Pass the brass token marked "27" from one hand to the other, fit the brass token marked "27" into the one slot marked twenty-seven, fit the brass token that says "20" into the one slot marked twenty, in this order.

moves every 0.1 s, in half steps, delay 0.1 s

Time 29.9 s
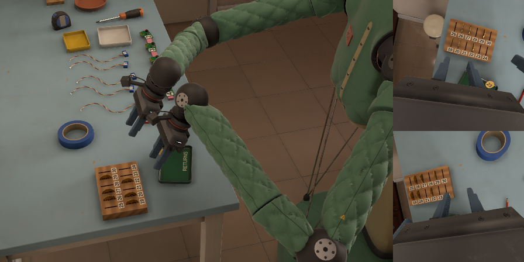C542 R455776567451587488476500597040e514766690 L474775532454586481473507596040e579768454

hold
hold
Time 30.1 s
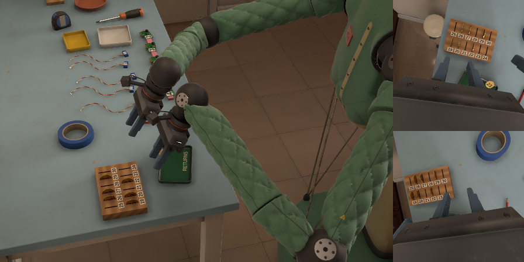C542 R455776567451587488476500597040e514766690 L474775532454586481473507596040e579768454

done
